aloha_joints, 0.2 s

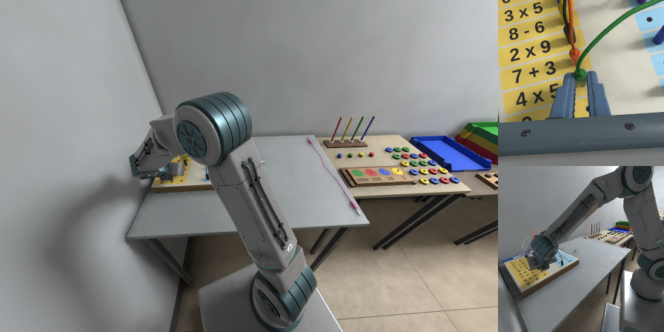R joints -20 25 16 107 -66 48 109, 591 190 84, 59 -31 -74, -48 -88 -1, 13. Torso joints 370. Base. Head -23 43. Camera 0 117 587, 67 -29 -68, -39 -92 0
[-0.351, 0.431, 0.283, 1.873, -1.149, 0.837, 1.908, 0.11, 0.370, 0.000, 0.000, 0.000, -0.406, 0.749]

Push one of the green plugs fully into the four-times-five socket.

[-0.359, 0.449, 0.273, 1.882, -1.175, 0.822, 1.942, 0.00, 0.370, 0.000, 0.000, 0.000, -0.406, 0.749]
